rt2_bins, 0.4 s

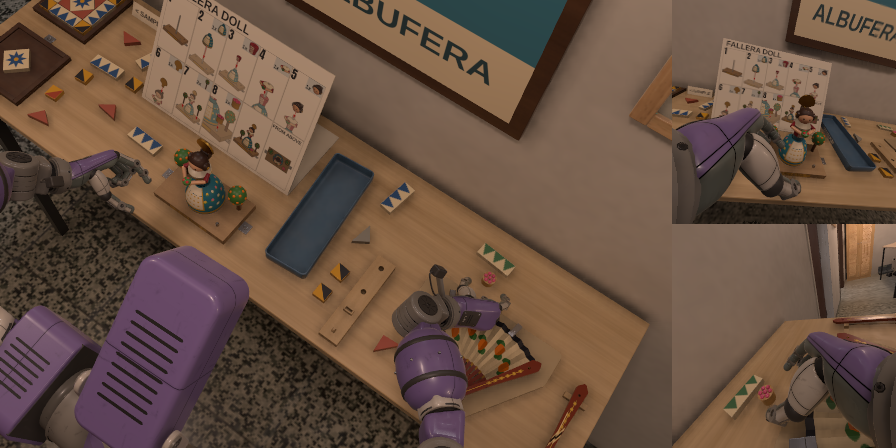R 724 -289 47, 75 13 -64, 17 -98 0, 41, tips 15 8 125, 15 85 126, 6 44 74, -10 40 66. L 439 352 152, 18 -68 -71, -97 -26 0, 35, tips 15 -12 124, 15 -81 125, 6 -44 74, -10 -40 66. Base. Camera 65 -292 1383, 40 22 -89, 58 -81 6

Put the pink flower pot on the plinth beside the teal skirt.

0 129 128 127 128 128 128 146 128 128 128 128 128 128 128 128 128 128 128 128 128 128 128 128 128 128 162 128 128 128 128 128 128 128 128 128 128 128 128 128 128 128
